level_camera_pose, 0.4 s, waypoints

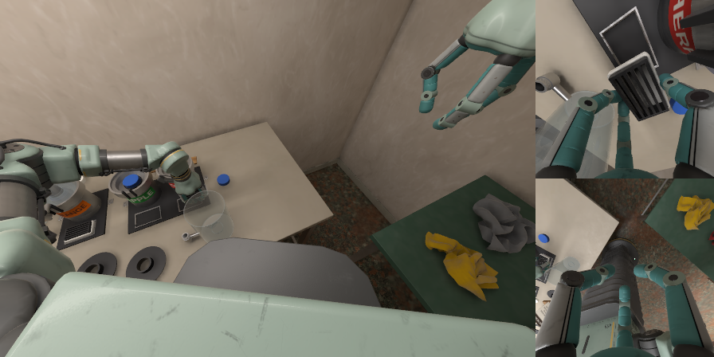R 286 172 257, 0 100 0, 50 0 -87, 32, tips 0 -24 147, 20 12 146, -21 12 146. L -283 625 359, 0 100 0, -41 0 91, 39, tips 0 60 148, 9 -7 147, -8 -7 147. Base. Camera 1525, 0 81 59, 100 0 0
R571543314500600500550500413032t500500500i500500500m500500500 L429656340500600500459500591039t500500500i500500500m500500500 B500500500

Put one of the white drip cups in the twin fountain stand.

Rm501501499 L420658331500600500459500591024t500487500i499507498m501507498
